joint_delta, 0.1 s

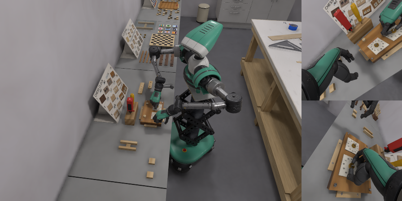R joints 90 22 -100 113 55 -52 43, 377 117 907, 1 -1 -100, 51 86 0, 7, tips 17 31 106, 18 62 108, 7 44 63, -10 42 56, -22 41 51. L joints 53 109 -54 128 100 -41 -4, 396 352 993, 0 0 -100, -91 42 0, 44, tips 15 -17 124, 24 -77 125, 7 -77 125, -10 -40 66, -21 -39 59. Torso joints 270. Base. Camera 661 1355 2155, -14 -72 -68, -98 18 1

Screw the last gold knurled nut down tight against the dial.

R466440516525355284834493t501506497i501491496m500501499r500500500l501499500 L501502499500502501498499t500499500i500501500r500500500l500500500 B500500500
